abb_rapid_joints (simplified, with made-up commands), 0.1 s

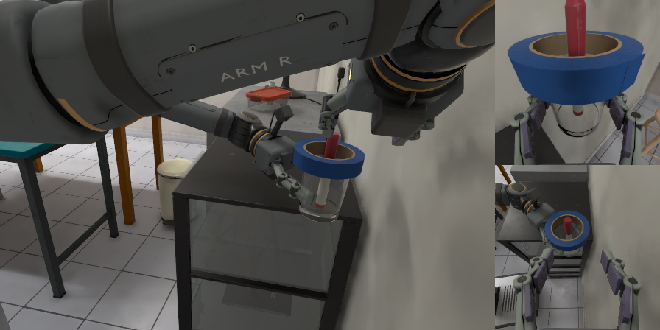R joints 35 0 73 51 -93 110, 617 -40 223, 14 77 -62, 98 -18 0, 70. L joints 12 4 62 93 -51 78, 612 73 78, 63 -76 -18, -77 -64 0, 74. Torso joints 878. Camera 479 -399 329, 0 91 -41, 100 2 6
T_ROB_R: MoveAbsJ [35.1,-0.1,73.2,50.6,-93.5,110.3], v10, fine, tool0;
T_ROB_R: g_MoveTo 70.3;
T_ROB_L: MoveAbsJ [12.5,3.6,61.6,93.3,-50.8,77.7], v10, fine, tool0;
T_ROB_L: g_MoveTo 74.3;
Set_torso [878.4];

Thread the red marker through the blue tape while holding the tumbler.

T_ROB_R: MoveAbsJ [35.2,0.5,73.3,51.2,-93.9,110.4], v40, fine, tool0;
T_ROB_L: MoveAbsJ [8.1,8.8,66.6,98.0,-53.2,78.3], v300, fine, tool0;
T_ROB_L: g_MoveTo 66.0;
